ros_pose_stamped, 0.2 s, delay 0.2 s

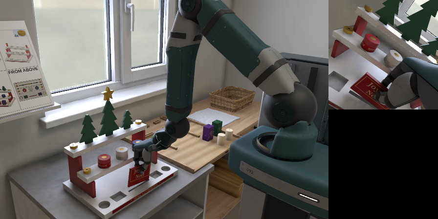R 140 -429 888, 14 -6 -99, -3 -100 6, 0, tips 16 39 124, 17 55 125, 7 45 63. Base. Camera 718 225 1439, -68 -65 -35, -70 72 3
pose: {position: {x: 0.1403, y: -0.4285, z: 0.8883}, orientation: {x: 0.997, y: -0.015, z: 0.068, w: 0.029}}
gripper: {position: 0.0000}
thumb: {thumb_x: 0.0162, thumb_y: 0.0389, thumb_z: 0.1239}
index: {index_x: 0.0173, index_y: 0.0548, index_z: 0.1252}
middle: {middle_x: 0.0065, middle_y: 0.0448, middle_z: 0.0626}
base: {forward: 0.0000, left: 0.0000, turn_left: 0.000}

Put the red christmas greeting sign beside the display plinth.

pose: {position: {x: 0.1417, y: -0.4307, z: 0.8852}, orientation: {x: 0.997, y: -0.006, z: 0.064, w: 0.033}}
gripper: {position: 0.0002}
thumb: {thumb_x: 0.0184, thumb_y: 0.0480, thumb_z: 0.1208}
index: {index_x: 0.0184, index_y: 0.0451, index_z: 0.1215}
middle: {middle_x: 0.0065, middle_y: 0.0448, middle_z: 0.0624}
